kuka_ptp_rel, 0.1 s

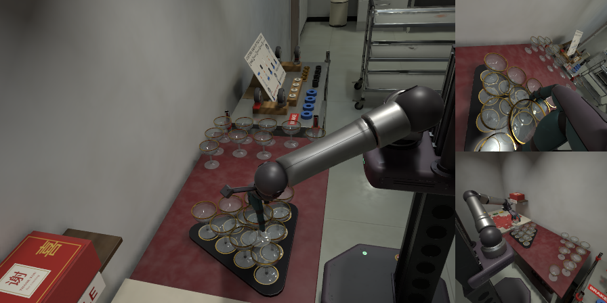R joints -86 63 -58 75 15 75 103, 440 357 220, 0 0 -100, 42 -91 0, 94, tips 15 -8 124, 24 102 125, 6 102 126, -10 42 58, -22 41 52. Torso joints 710. Base. Camera 242 1113 960, 28 -78 -56, -96 -27 -9

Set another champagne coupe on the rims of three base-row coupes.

GRIP(96.0)
SET_ring({ring_x 0.0, ring_y -0.7, ring_z 1.8})
SET_little({little_x 0.6, little_y -0.7, little_z 1.7})
